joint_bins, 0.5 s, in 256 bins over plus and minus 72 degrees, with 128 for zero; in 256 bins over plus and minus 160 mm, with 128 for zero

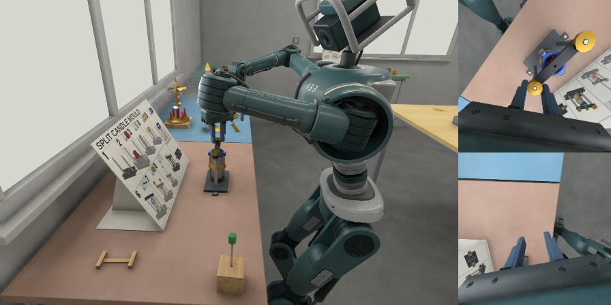R joints 125 67 -124 120 -79 82 115, 380 -297 172, -1 1 -100, -92 -39 0, 38. L joints 100 0 -99 82 102 -82 29, 419 -86 158, -1 -1 -100, 78 62 -1, 28. Torso joints 426. Base. Camera 216 827 558, 15 -89 -44, -98 -18 2

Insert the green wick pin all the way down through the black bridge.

128 128 128 128 128 128 128 88 124 128 132 128 123 124 25 44 128 128 128 128
